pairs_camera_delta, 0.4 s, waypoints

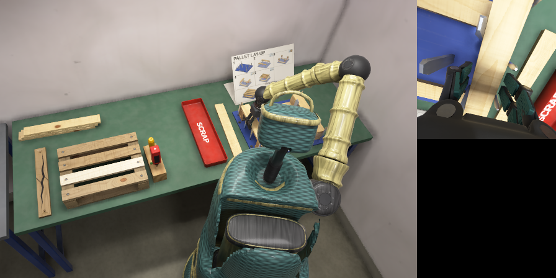R 262 -89 1904, -7 59 81, -94 23 -25, 68. Base. Camera 1568, 7 -58 -81

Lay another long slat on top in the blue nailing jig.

position x=+0 y=-24 z=-34 | base forward=+0 left=+0 turn_left=+0.0
